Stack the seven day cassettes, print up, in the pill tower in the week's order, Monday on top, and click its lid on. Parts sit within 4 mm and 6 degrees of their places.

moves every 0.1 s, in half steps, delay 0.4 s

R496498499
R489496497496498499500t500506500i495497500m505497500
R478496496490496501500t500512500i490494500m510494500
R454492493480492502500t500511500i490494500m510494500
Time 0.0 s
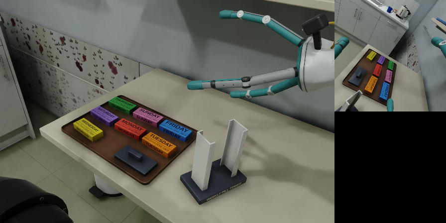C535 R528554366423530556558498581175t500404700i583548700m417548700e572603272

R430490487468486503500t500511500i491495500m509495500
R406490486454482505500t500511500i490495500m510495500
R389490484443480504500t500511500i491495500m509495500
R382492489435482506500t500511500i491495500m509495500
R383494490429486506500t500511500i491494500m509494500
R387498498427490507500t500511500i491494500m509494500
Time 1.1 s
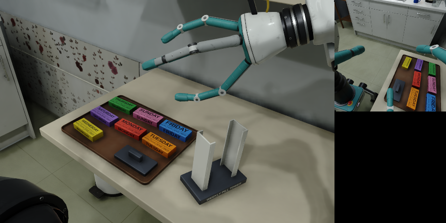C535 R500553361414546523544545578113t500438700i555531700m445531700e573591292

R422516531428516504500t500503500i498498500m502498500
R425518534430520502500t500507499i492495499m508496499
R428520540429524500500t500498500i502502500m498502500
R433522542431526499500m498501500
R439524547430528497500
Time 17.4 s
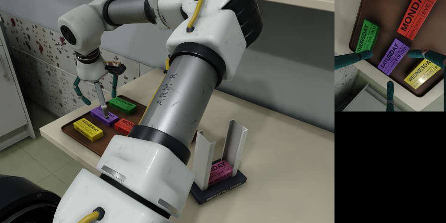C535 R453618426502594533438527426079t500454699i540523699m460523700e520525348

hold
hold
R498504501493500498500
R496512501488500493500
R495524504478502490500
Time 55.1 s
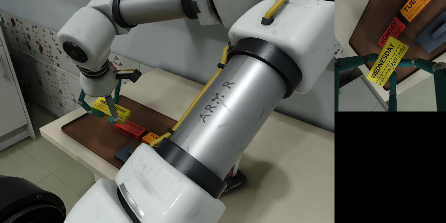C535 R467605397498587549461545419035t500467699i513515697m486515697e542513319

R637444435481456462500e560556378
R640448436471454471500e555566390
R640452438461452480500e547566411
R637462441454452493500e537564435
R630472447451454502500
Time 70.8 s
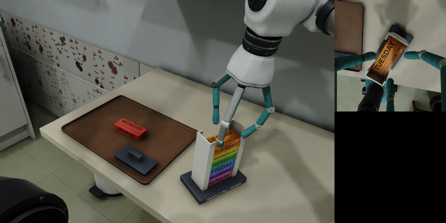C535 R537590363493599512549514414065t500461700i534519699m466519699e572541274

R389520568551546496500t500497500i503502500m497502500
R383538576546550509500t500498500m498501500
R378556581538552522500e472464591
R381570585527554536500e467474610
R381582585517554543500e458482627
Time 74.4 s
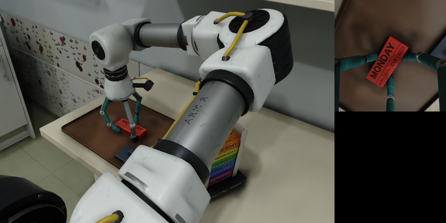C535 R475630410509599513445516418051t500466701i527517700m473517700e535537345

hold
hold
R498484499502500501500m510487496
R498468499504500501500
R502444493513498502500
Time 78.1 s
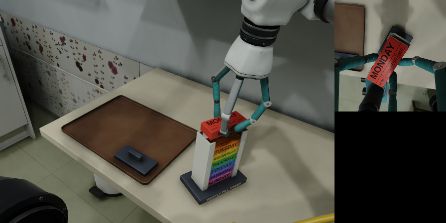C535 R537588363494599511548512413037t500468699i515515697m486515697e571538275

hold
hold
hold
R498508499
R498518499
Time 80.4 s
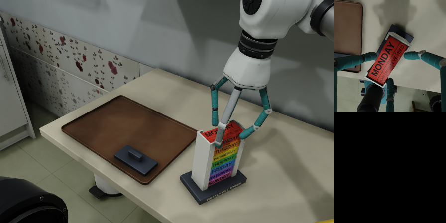C535 R537592363494599511549512414060t500464699i532518699m468519699e572540274

R384518525550482465500t500503501i497498501m503498501
R372546533544476473500t500498501i502501501m499501501
R367570537528470481500t500504499i493496499m507496499e480470573
R366588541508468491500t500502500i499500500m501499500e478472602
R371598542487468498500t500504499i495497499m505497499e464476635
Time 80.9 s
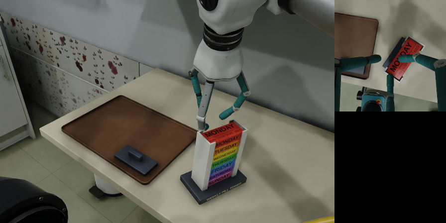C535 R525584367510593534557523421041t500472699i523513699m477514699e569534272

R376600545469470501500t500500501i503501501m498501501e451486662
R386596544458474500500i502501501
R402586541454478499500
R420568532458484500500
R442550523466488499500
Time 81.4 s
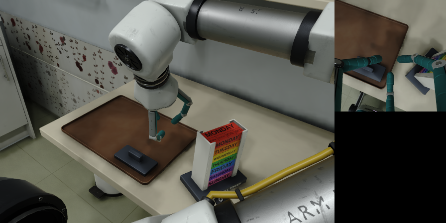C535 R500599376511588547573524437033t500475698i519511699m481511699e564526288

R464530513477492500500
R481514506
hold
hold
hold
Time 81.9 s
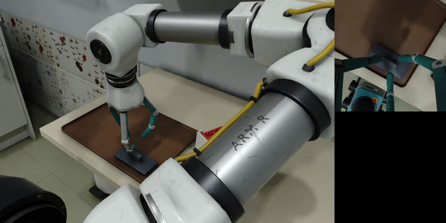C535 R484614381508597523581507442037t500474700i521512700m479512700e552527319

R497500503493502498500
R493504506484504496500
R491510511472506496500
R487516514463508494500
R489522514465508494500
R490526509471506494500e465522552
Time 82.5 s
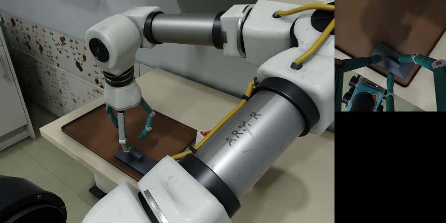C535 R482616382507598517582504443037t500474700i521512700m479512700e551529323

R493534504482504497500e479522535
R496540501t500503500i498499500m502499500e490518522
R498540499t500505499i494496498m506496498e500520513
R498532501t500502500i498499500m502499500
R498518499
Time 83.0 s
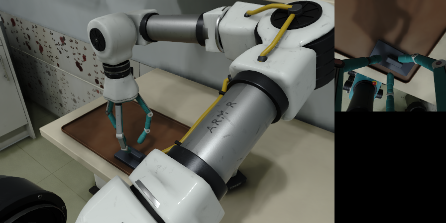C535 R480620383510599496579489440037t500474700i521512700m478512700e543531334

hold
hold
Rt500503500i497499500m502499500
Rt500509500i495497500m504497500
Rt500505500m504497500
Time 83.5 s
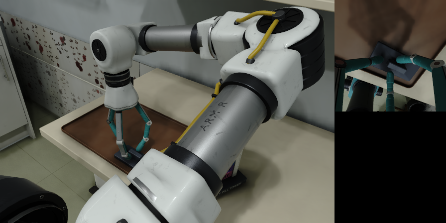C535 R480627383511599492578486440030t500477699i519511699m481511699e542534338

Rt500505500i495497500m504498500
Rt500504500i496498500m505498500
Rt500503499i497498499m503499499
Rt500508497i490494496m510494496
Rt500512495i484491493m516491493
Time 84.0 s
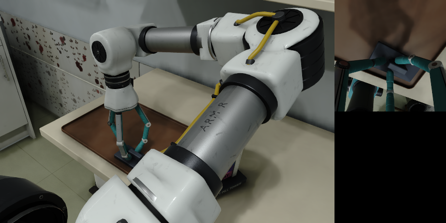C535 R480627383511599492579486440020t500484700i515508700m485508700e542535338

Rt500515494i480489491m520489491
Rt500515494i478488490m522488490
Ri477488490m523488490
hold
hold
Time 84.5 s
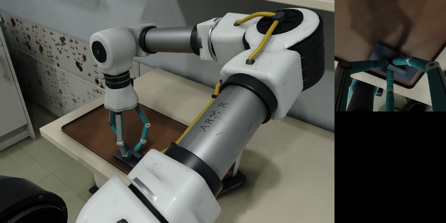C535 R480627383511599492579486440011t500489698i511506699m488506699e542535338

R498484499502498499500
R499466498506498500500
R502440493520496503500
R509420487535492504500
R521406479547484505500
R536402473554474501500e574458368
R549406467557466496500e574468353
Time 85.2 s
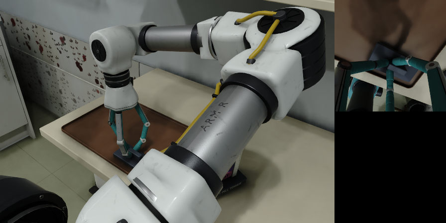C535 R480626383511599493579487440009t500490697i510505699m489506698e542534337

R558408464555458490500
R566408462547454482500
R573404464538450474500
R577398465523448466500
R580396466511446459500t500514495i477489489m524489490e536516381
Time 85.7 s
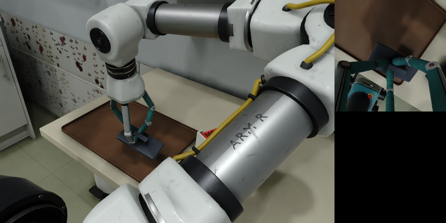C535 R485609381508597524586505449009t500490697i510505699m489506698e553525316

R580402468495446456500
R581412470483446457500
R583432470470448463500
R584450473459450468500
R584474475452454477500
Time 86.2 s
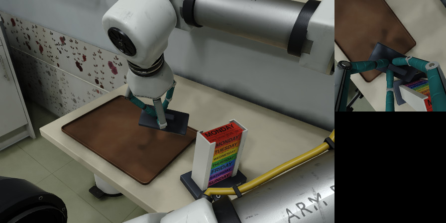C535 R500589376510586550598499482009t500491697i510505698m489506698e565527288

R581494478445460483500e504510513
R575516480443464490500e503512524
R566528483448470492500i476490490e504514528
R547536488461478495500e505514524
R529536492476486497500
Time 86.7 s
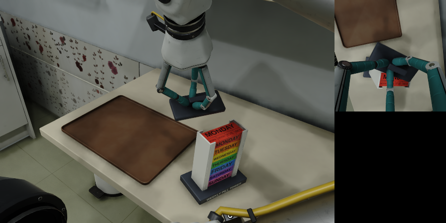C535 R518576369515591538595476521009t500491697i510505698m489506698e567529280

R511526495487494498500
hold
R500504500499500498500
hold
Ri476489489m525490489
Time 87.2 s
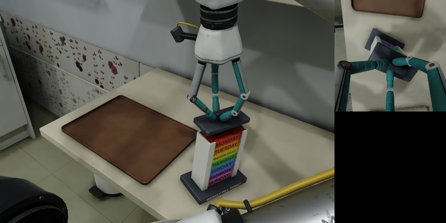C535 R530581364515598511588482545009t500491697i510506698m489506698e567531284

hold
R498502499502498499500
R498508494504496499500t500512496
R500514494
R498516494
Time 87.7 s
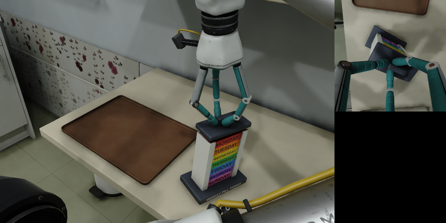C535 R532584364515598508587483547009t500491697i510506698m489506698e567531285

R497514497
R498514499500498500500
R498510499
Ri475490489
hold
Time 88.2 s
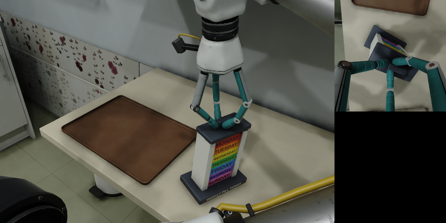C535 R532586363516598510586481548009t500491697i510506698m489507698e568533283

hold
R498504499
R498510499
R498514499
R498518501
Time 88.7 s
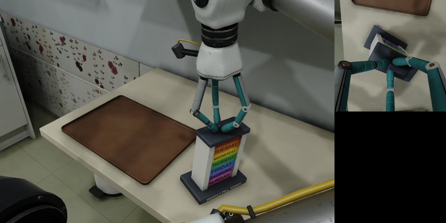C535 R532588363515598510585482549009t500491697i510506698m489506698e569534283

R498522501
R498526501
R500526500t500513495i478486490m522486491
hold
hold
hold
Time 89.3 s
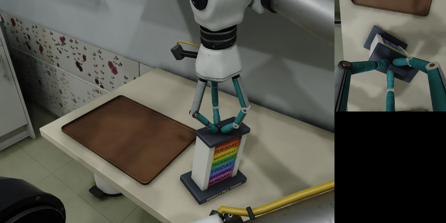C535 R532589363516598511585481549009t500492697i510507698m489507698e569534283

R502512501
R502504501
R502496501
R502492501
R500492500
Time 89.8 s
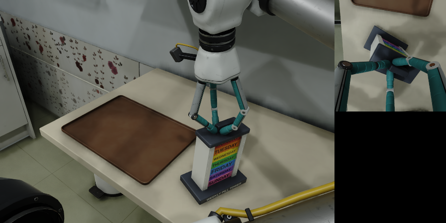C535 R531590363516598511585481549007t500494696i510506698m489506698e569535283

Ri478489491m522490491
hold
Rt500514495
hold
hold
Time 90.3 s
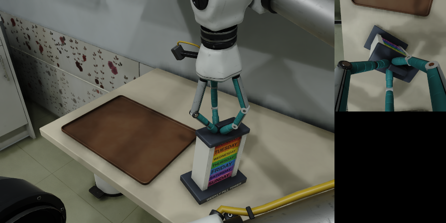C535 R532589363515598510585482549008t500492697i510504698m489504698e569535283

R498494501
R498492501
hold
hold
R498494499
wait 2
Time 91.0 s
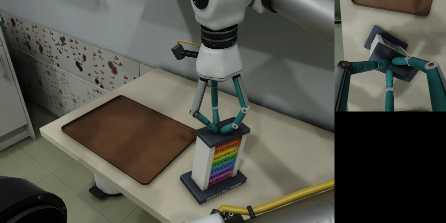C535 R532589363515598510585482549008t500492697i510504699m489505699e569534283

R498496499
R498498499t500510496i483492493m516492493
Rt500504499i494497498m506497498
Rt500499500i501500500m499500500
Rt500499500i501501500m499501500
Rt500499500i501501500m499502500
Rt500499500i501502500m499502500
Rt500495500i505504500m496503500
Rt500491501i505505500m495503500
Rt500492502m496503500
Ri502502500
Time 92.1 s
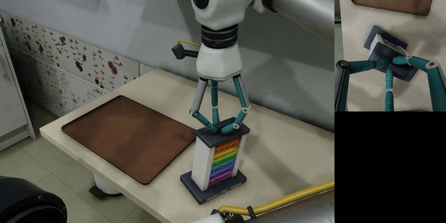C535 R532589363515598510585482549013t500489697i513505699m487506699e569534283

R496496499t500496501i502501500m498502500
R496486499t500495501i502501500
R496472499t500493501i502502500m498502500e496490495
R493456498502500499500t500495501i502502500m498502500e493482492
R488444493506500500500i503502500m497502500
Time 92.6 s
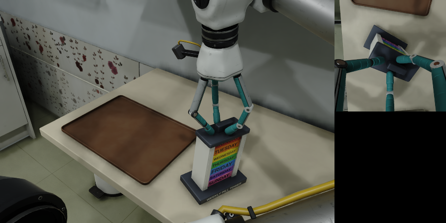C535 R532589363515598510585482549028t500481699i518510699m481510699e569534283

R468444482515500500500t500498500i503501500
R447448468525500499500i503501500m498501500
R422458454535498498500t500497500i503502500m497502500
R406464442543496498500t500498500
R404472443543496498500t500498500i502501500m497501500e499498434
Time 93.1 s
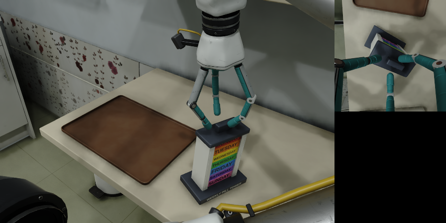C535 R531582363515598512585481549039t500473700i522513700m478513699e568532283

R412480447539496499500t500498500i502501500m498501500e497498440
R430486460531498499500
R447492470523498500500
R468494482e505510488
hold
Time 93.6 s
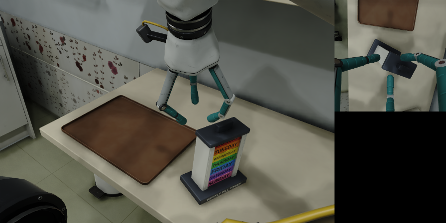C535 R516574355517592536584467543047t500470700i526515700m474515699e567530273

hold
hold
hold
hold
hold
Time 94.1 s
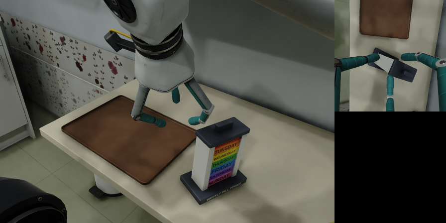C535 R508573351517586548583462540049t500469700i527516700m473516699e567528268

hold
hold
hold
hold
hold
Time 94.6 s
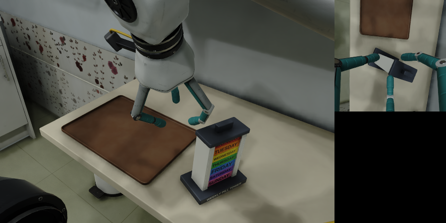C535 R508573351517586548583462540049t500469700i527516700m473516699e567529269

hold
hold
hold
hold
hold
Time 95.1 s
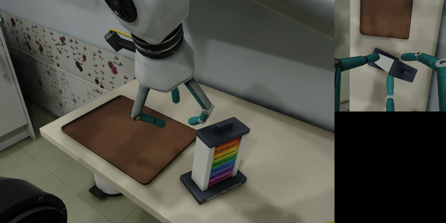C535 R508573351517586548583462540049t500469700i527516700m473516699e567529269

done
